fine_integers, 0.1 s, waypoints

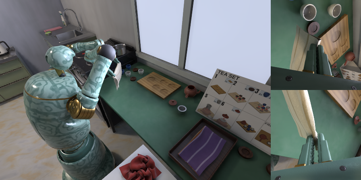R 467 -33 967, 40 -41 -82, 55 -61 57, 9. L 622 111 965, 38 -43 -81, 57 -58 58, 2. Base. Camera 50 -822 1519, 47 61 -64, 73 -68 -12
46718,-3268,96673,23860,9304,3075,889,62200,11110,96545,23629,9474,2742,240,0,0,0

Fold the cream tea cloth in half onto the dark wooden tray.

46639,-3171,96652,23910,9251,3037,48,62278,11127,96539,23680,9420,2698,0,15,-18,-5
